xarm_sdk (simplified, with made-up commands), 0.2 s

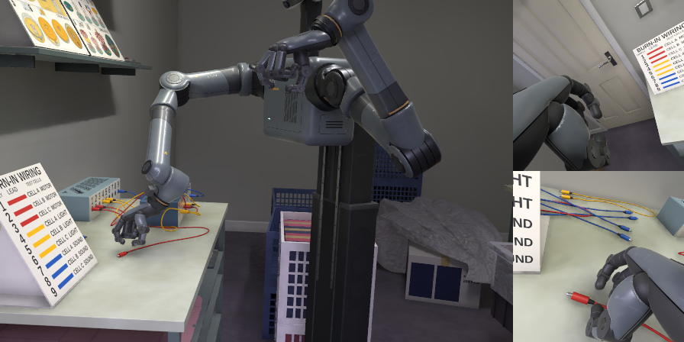R 561 -84 846, 25 22 -94, 54 -84 -6, 10, tips 17 27 108, 26 65 109, 6 44 75, -13 40 67. L 392 440 1297, 20 -2 -98, -97 11 -20, 10, tips 18 -28 107, 26 -65 109, 6 -44 75, -13 -40 67. Base. Camera 923 1380 1307, -45 -88 -16, -89 45 4
right.set_servo_cartesian([560.9, -84.3, 846.3, -176.7, -19.0, 31.5])
right.set_gripper_position(93)
right.move_thumb(17.1, 27.5, 107.8)
right.move_index(25.6, 65.0, 109.4)
right.move_middle(5.6, 43.9, 74.5)
right.move_ring(-13.1, 40.4, 66.8)
left.set_servo_cartesian([391.6, 440.0, 1297.0, -168.4, -0.1, -96.2])
left.set_gripper_position(90)
left.move_thumb(17.6, -27.7, 107.4)
left.move_index(25.6, -64.8, 108.7)
left.move_middle(5.6, -43.9, 74.6)
left.move_ring(-13.1, -39.7, 66.9)
base.move(0.0, 0.0, 0.0)

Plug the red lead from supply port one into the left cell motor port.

right.set_servo_cartesian([564.9, -82.9, 841.1, -177.1, -18.8, 30.2])
right.set_gripper_position(88)
right.move_thumb(16.8, 27.8, 107.4)
right.move_index(25.5, 64.9, 109.4)
right.move_middle(5.6, 43.8, 73.9)
right.move_ring(-13.2, 40.0, 66.0)
left.set_servo_cartesian([391.7, 440.3, 1296.8, -168.4, -0.1, -96.2])
left.set_gripper_position(91)
left.move_thumb(17.3, -28.1, 106.7)
left.move_index(25.5, -65.3, 108.3)
left.move_middle(5.6, -43.9, 74.5)
left.move_ring(-13.4, -40.5, 66.4)
